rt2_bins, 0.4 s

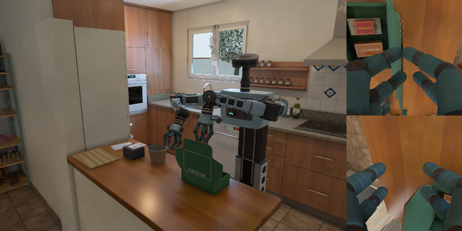R 568 -182 1130, 58 8 -81, -82 7 -57, 45, tips 18 -30 132, 19 31 131, -19 31 131, -19 -31 131. L 571 65 1229, 21 1 -98, 98 2 21, 0, tips 19 5 130, 19 -10 130, -19 -4 130, -19 20 131. Base. Camera 1469 780 1627, -68 -70 -23, -72 69 -1

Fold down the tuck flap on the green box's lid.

0 155 134 127 112 110 178 152 128 128 128 128 128 128 128 128 128 128 128 128 105 128 121 128 115 128 255 128 130 130 128 125 131 128 122 132 128 131 130 128 128 128
